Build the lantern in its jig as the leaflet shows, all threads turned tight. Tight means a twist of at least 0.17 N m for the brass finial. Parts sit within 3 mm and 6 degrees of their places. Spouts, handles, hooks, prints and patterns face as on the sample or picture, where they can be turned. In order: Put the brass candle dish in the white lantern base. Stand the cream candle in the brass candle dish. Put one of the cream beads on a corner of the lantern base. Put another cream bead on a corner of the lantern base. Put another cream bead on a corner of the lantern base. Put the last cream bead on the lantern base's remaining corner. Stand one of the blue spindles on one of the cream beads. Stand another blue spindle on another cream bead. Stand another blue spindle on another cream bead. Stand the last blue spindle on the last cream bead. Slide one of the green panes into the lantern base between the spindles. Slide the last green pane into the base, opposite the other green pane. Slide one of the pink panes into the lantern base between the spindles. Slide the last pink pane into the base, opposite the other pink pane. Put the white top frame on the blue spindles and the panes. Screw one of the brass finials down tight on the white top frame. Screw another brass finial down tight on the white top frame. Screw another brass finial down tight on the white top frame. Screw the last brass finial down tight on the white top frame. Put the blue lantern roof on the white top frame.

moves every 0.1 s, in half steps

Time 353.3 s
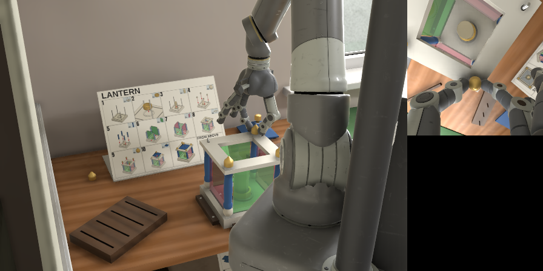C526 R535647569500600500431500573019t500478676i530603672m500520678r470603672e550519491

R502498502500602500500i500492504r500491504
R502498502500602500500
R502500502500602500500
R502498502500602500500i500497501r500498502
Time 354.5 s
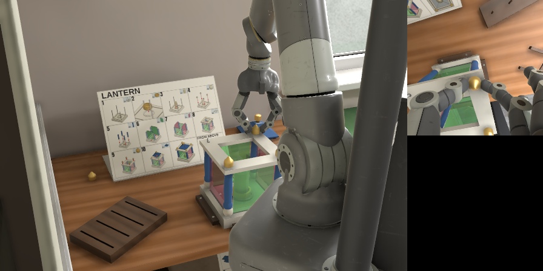C526 R535647569500600500600500498019t500477676i530594676m500519678r470595677e539519489

R502500498500602500500
R502500498500602498500e485500499
R502498498500602498500
R502500498500602500500
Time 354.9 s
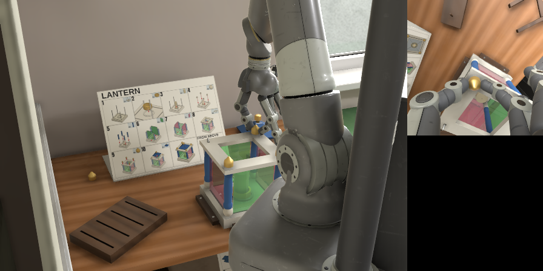C526 R535647569500600500570500428019t500477676i530594676m500519678r470595677e535519489

R500500498500602500500
R500500498500602500500
R500500500500602500500
R498500498498596500500
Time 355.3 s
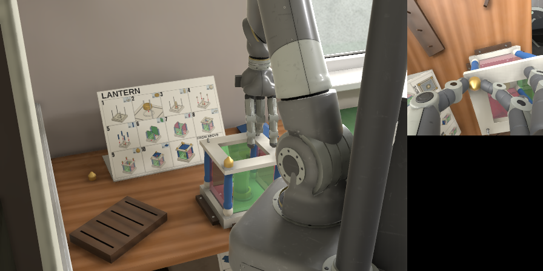C526 R535647568499600501499501400018t500477676i530594676m500519678r470595677e530520488

R498500498498560498500
hold
R500502500500502500500
hold
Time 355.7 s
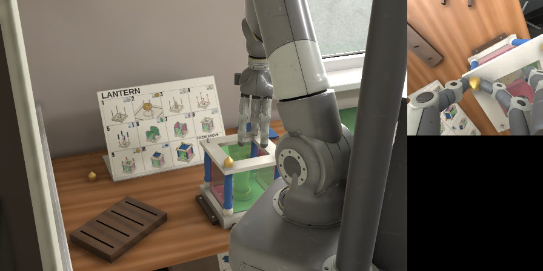C526 R535646568500600500482500402018t500478676i530594676m500519678r470595677e528521488

hold
R500502500500496500500t500506498m500492497
R500502500500492500500t500502499m500497499
R500502500500486500500t500499500m500501500
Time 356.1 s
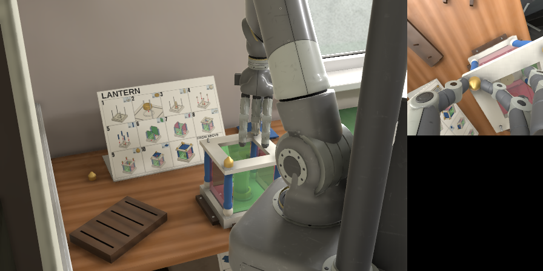C526 R535646568500600500486500401019t500477676i530594676m500520678r470595677e528521488

R500502500500476500500t500498500m500502500e515498501
R500502500500446500500t500496500m500503500
R500500500500416500500t500495500m500504500
R500500500500402500500t500495500i500514493m500505500r500515492
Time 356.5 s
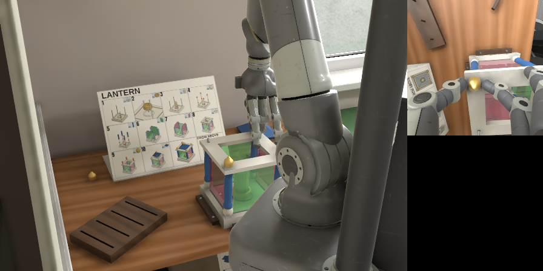C526 R535647568500600500533500406027t500473676i530594676m500523678r470595677e532520488

R500498500500400500500t500497500i500520489r500517491
R500500502500402500500t500499500i500522486r500517490
R500500502500402502500i500516489r500513491
R500500502500402500500i500512491r500510492
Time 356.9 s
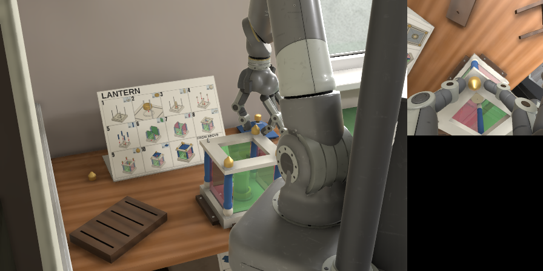C526 R535647569500600500584500446032t500471676i530616663m500526678r470613666e536519489

R500498500500402500500i500508494r500509492
R498500500500402500500r500507493
R500500500500402500500
R500500500500402500500r500504497e525498503
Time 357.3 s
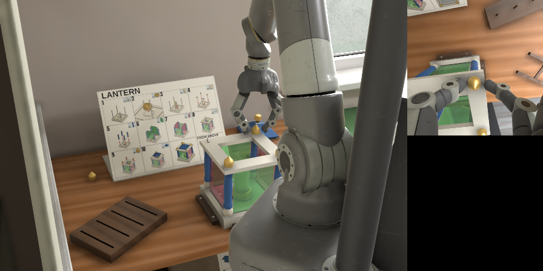C526 R535647569500600500598499519032t500471676i530624657m500526678r470623658e539519489

R498498500500402502500r500502499
R500498500500402502500
R500500500500402500500
R498500500500402500500
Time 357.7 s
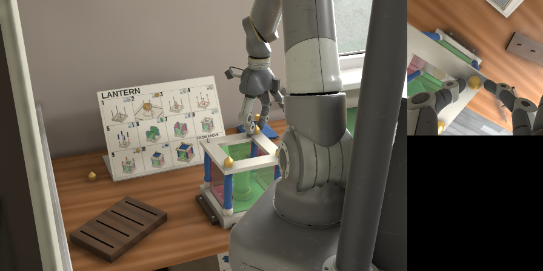C526 R535647569500600501559500581032t500471676i530624657m500526678r470625657e544519490

R500500500500402500500
R500500500500402500500
R500500498500402500500
R500500498500402500500
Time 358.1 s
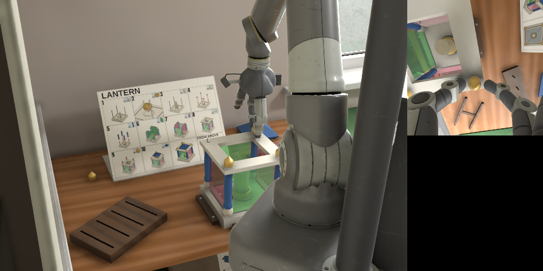C526 R535647569500600500478500598032t500471676i530624657m500526678r470625657e547519490

R500500500500408500500
R500500500500436500500
R500500500500468500500
R500500498500488500500
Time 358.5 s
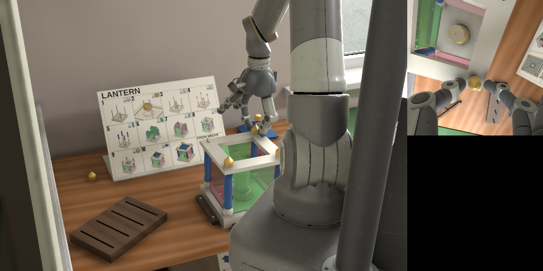C526 R535647569500600500441499580032t500471676i530624657m500526678r470625657e549519490

R500500500500494500500
R500500500
hold
hold
R500500500500504500500t500505500m500496500
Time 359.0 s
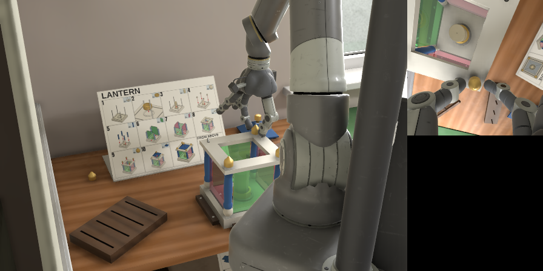C526 R535647569500600500439499579032t500471676i530624657m500526678r470625657e549519490

R500500502500508500500t500506500
R500502502500514500500m500496500
R498502502500524500500t500506500m500495500
R498500500500550500500t500501500
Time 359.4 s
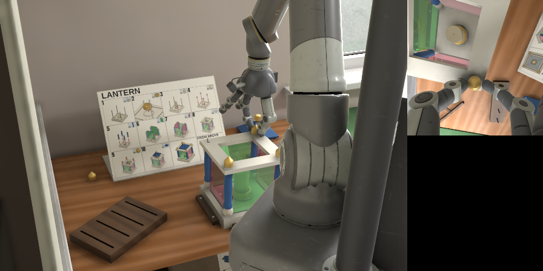C526 R535647569500600500449500586023t500476676i530624657m500522678r470625657e548519491

R498500500500578500500m500496500
R498500500500590500500t500503499m500498499e492500500
R500500500500592500500t500507498i500498501m500494498r500497503
R504500499500592500500t500510497i500494505m500490496r500493506
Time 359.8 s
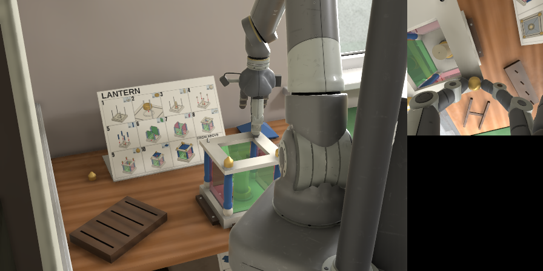C526 R534647569500600500501500600021t500476677i530624657m500520678r470625657e546519490

R500500500500590500500i500492506m500489496r500493506
R500500500500590500500t500509497i500492506m500489496r500492506
R500500502500592500500i500492506r500492506
R500500500500592500500i500492505r500492506
